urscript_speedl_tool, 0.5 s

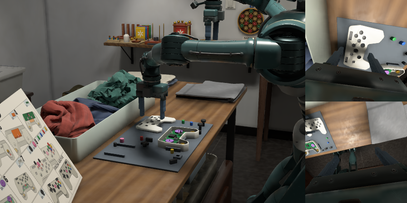R 238 251 1707, 0 100 0, 37 0 93, 110. L -5 504 1506, 0 100 0, 89 0 -45, 74. Base. Camera 1381, 0 29 96, 100 1 0

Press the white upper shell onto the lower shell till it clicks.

speedl(in_tool([0.000, 0.000, 0.000, 0.00, 0.00, 0.00]), a=5) # right
rq_move(0) # right
speedl(in_tool([-0.002, -0.002, 0.000, 0.00, 0.00, 0.00]), a=5) # left
rq_move(83) # left
set_base([0.000, 0.000, 0.000])
